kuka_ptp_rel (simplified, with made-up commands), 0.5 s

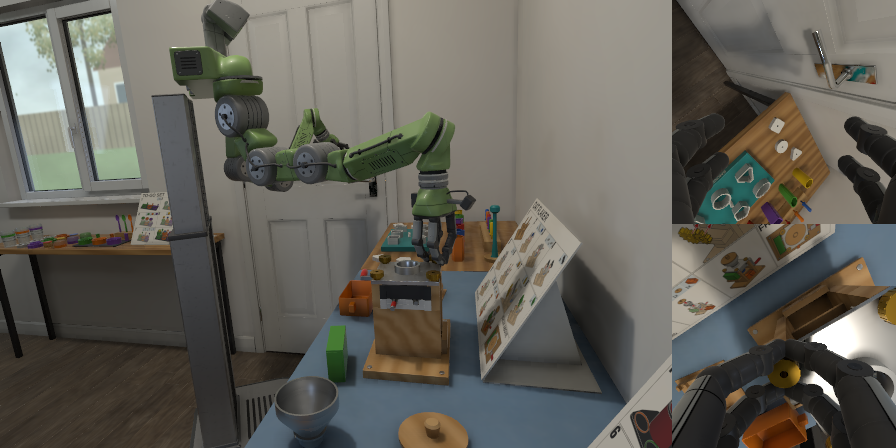R joints 52 34 45 26 131 134 -132, 434 -646 193, 0 0 -100, -87 -50 -1, 0, tips 19 -4 147, 18 6 147, -18 5 145, -18 -5 145. L joints 29 -6 62 90 125 142 -56, 512 429 328, 52 27 -81, 72 38 59, 98, tips 19 57 147, 18 -57 147, -18 -57 147, -18 57 147. Torso joints 745. Base. Camera 49 -1425 466, 21 95 -21, 97 -24 -8

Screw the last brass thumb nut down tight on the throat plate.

R: PTP_REL {A1 0.00, A2 0.57, A3 -5.28, A4 7.19, A5 -2.92, A6 4.09, A7 35.29}
R: SET_thumb({thumb_x -0.5, thumb_y 8.2, thumb_z -9.3})
R: SET_index({index_x 0.0, index_y -11.2, index_z -16.6})
R: SET_middle({middle_x 0.0, middle_y -11.4, middle_z -15.0})
R: SET_ring({ring_x 0.0, ring_y 11.3, ring_z -14.3})
L: GRIP(98.0)
